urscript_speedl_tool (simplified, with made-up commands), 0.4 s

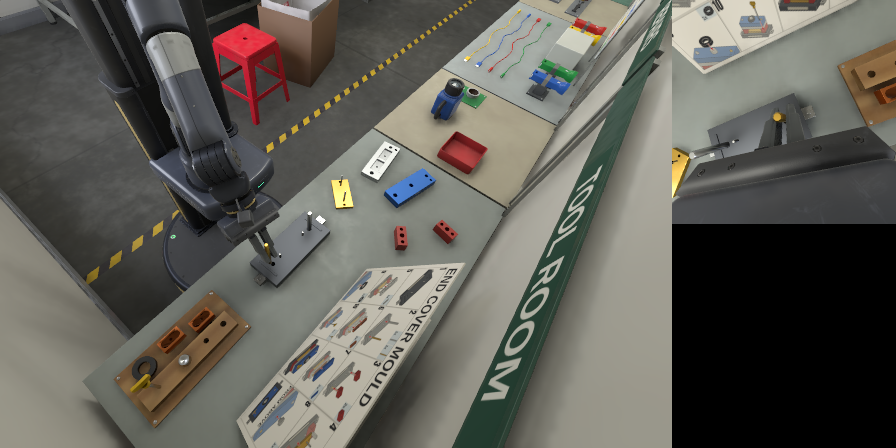R -92 632 303, 39 83 -41, -72 0 -69, 9. Base. Camera 721, 8 85 52, 100 -9 0

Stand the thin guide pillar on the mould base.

speedl(in_tool([-0.011, -0.017, 0.010, 0.01, 0.00, -0.04]), a=5)
rq_move(254)
set_base([0.000, 0.000, 0.000])
